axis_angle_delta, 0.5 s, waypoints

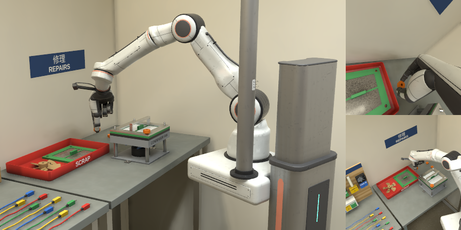R 743 222 106, 2 1 -100, 90 -43 1, 11, tips 22 42 176, 22 85 178, 9 63 91, -14 59 80, -31 59 73. Base. Camera -953 1188 605, 75 -62 -23, -64 -77 0

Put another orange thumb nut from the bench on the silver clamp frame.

position: -7.8 0.1 4.6; rotation: 0.00 0.05 -1.00 20.1; gripper: 0.0; thumb: 0.2 1.8 -0.5; index: 0.3 -1.7 -0.6; middle: 0.0 0.1 -0.1; ring: -0.1 0.3 -0.1; little: 0.0 0.1 -0.1
base: 0.0 0.0 0.0
